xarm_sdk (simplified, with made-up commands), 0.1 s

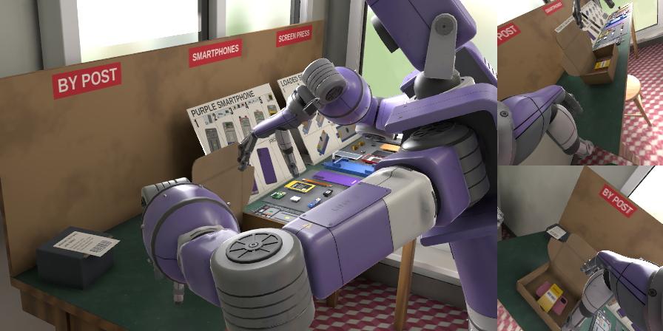R 414 -180 225, 0 0 -100, 100 0 0, 96, tips 15 -12 123, 21 106 124, 4 106 125, -13 107 122. L 471 158 120, 0 0 -100, -51 86 0, 58, tips 15 -10 124, 21 -83 125, 4 -83 125, -13 -84 122. Base. Camera 73 961 662, 30 -89 -34, -94 -33 2
right.set_servo_cartesian([414.4, -179.9, 224.6, -179.9, -0.3, 90.2])
right.set_gripper_position(850)
right.move_thumb(15.1, -12.1, 123.1)
right.move_index(21.1, 105.7, 124.2)
right.move_middle(4.0, 106.4, 125.3)
right.move_ring(-12.5, 106.7, 121.6)
left.set_servo_cartesian([470.9, 157.9, 120.3, 179.7, 0.1, -149.6])
left.set_gripper_position(512)
left.move_thumb(15.2, -10.3, 124.2)
left.move_index(21.1, -82.8, 125.5)
left.move_middle(4.0, -83.4, 125.4)
left.move_ring(-12.7, -83.6, 122.1)
base.move(0.0, 0.0, 0.0)

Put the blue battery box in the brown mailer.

right.set_servo_cartesian([418.9, -182.4, 231.6, -179.9, -0.3, 91.7])
right.move_thumb(15.0, -11.1, 124.0)
right.move_index(21.1, 104.7, 125.2)
right.move_middle(4.0, 104.4, 125.3)
right.move_ring(-12.5, 104.7, 121.6)
left.set_servo_cartesian([471.1, 157.8, 120.3, 179.7, 0.1, -149.6])
left.set_gripper_position(516)
left.move_thumb(15.3, -10.4, 124.3)
left.move_index(21.1, -82.9, 125.5)
left.move_middle(4.0, -83.2, 125.4)
left.move_ring(-12.7, -84.1, 122.1)
base.move(0.0, -0.1, 0.0)
